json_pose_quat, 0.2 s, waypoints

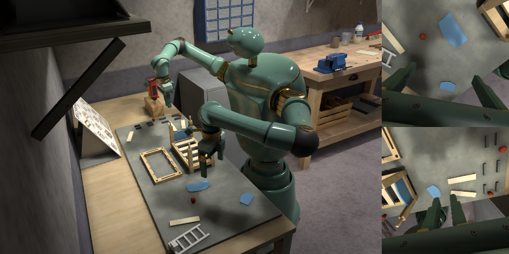R 453 -249 188, -9 2 -100, -1 -100 -1, 19. L 480 270 150, 0 0 -100, -85 -52 0, 108. Base. Camera 852 991 763, -33 -81 -48, -91 41 -7
{"right": {"position": [0.453, -0.249, 0.188], "rotation": [0.008, -0.999, 0.006, 0.043], "gripper": 0.019}, "left": {"position": [0.480, 0.270, 0.150], "rotation": [0.001, -0.872, 0.490, 0.000], "gripper": 0.108}, "base": [0.000, 0.000, 0.000]}

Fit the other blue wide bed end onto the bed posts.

{"right": {"position": [0.457, -0.296, 0.195], "rotation": [0.000, -1.000, 0.006, 0.013]}, "left": {"position": [0.484, 0.260, 0.139], "rotation": [0.000, -0.945, 0.328, 0.000]}}
